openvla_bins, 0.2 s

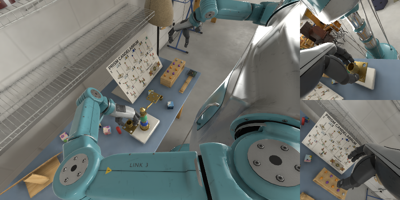R 155 -312 825, 3 56 83, -86 -42 31, 72, tips 15 3 124, 24 90 125, 6 90 125. L -96 104 683, 2 57 82, -98 19 -10, 35, tips 15 -22 124, 24 -71 125, 6 -73 125. Base. Camera 875, -3 -56 -83

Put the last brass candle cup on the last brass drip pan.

128 128 128 128 128 128 192 128 128 128 128 128 128 128 128 128 129 129 128 125 82 62 93 128 128 128 128 128 128 128 128 128 128 128 128
